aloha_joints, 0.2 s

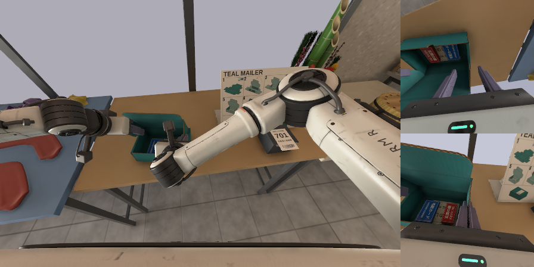R joints 90 -6 -115 104 -144 93 123, 484 63 115, 81 -3 -59, -3 -100 0, 2. L joints 96 67 -107 129 53 -65 71, 490 270 142, 56 -1 -83, 0 100 -1, 66. Torso joints 358. Base. Head 0 50. Camera 147 0 543, 64 0 -77, 0 -100 0
[1.684, 1.177, -1.870, 2.244, 0.917, -1.139, 1.246, 0.52, 1.571, -0.103, -2.008, 1.816, -2.519, 1.618, 2.147, 0.02, 0.358, 0.000, 0.000, 0.000, 0.000, 0.873]

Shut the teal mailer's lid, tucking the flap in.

[1.685, 1.174, -1.869, 2.244, 0.920, -1.144, 1.246, 0.52, 1.571, -0.101, -2.009, 1.817, -2.521, 1.615, 2.149, 0.00, 0.358, 0.000, 0.000, 0.000, 0.003, 0.872]
